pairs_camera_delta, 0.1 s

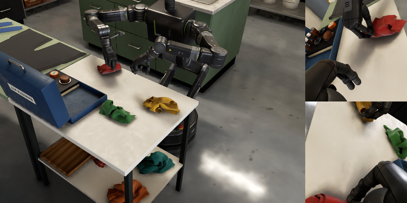R -243 -209 1872, -6 75 66, 45 61 -65, 0, tips 14 38 125, 21 47 125, 7 51 126, -10 43 56, -22 41 51. L -65 -167 1736, -4 79 61, 98 14 -13, 50, tips 15 -14 124, 24 -79 125, 7 -79 125, -10 -40 66, -22 -39 59. Base. Camera 1044, 3 -79 -61

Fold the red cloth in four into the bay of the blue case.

R: position x=-2 y=-15 z=-7 rotation rx=-0.9 ry=+1.0 rz=+0.3 thumb thumb_x=+4 thumb_y=+28 thumb_z=-11 index index_x=-1 index_y=-11 index_z=-5 middle middle_x=-3 middle_y=-13 middle_z=-7 ring ring_x=+0 ring_y=+0 ring_z=+0 little little_x=+0 little_y=+0 little_z=+0 | L: position x=+0 y=+0 z=+0 grip=+1 thumb thumb_x=+0 thumb_y=-1 thumb_z=+1 index index_x=+0 index_y=+0 index_z=+0 middle middle_x=+0 middle_y=+0 middle_z=+0 ring ring_x=+0 ring_y=+0 ring_z=+0 little little_x=+0 little_y=+0 little_z=+0 | base forward=+0 left=+0 turn_left=+0.0
